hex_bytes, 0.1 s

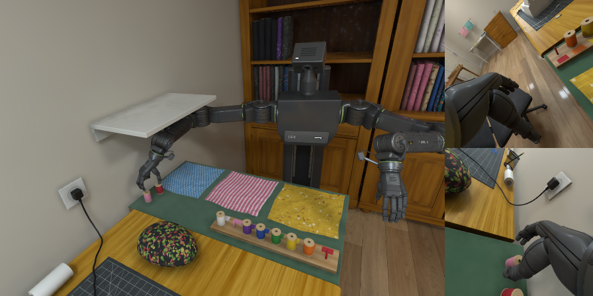R -352 573 839, 0 100 0, -83 0 -56, 55, tips 13 5 105, 20 73 105, 5 73 106, -9 34 55, -18 33 50. L 454 548 587, 0 100 0, 28 0 96, 81, tips 13 10 103, 18 -89 104, 3 -90 105, -11 -90 102, -24 -88 86. Base. Camera 673, -4 45 89, 100 9 0

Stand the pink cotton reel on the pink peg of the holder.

7A0834819800800800525800800800800800800800800800800800800800800800800800800800800800000800800800800800800800800800800800800800800800800800800
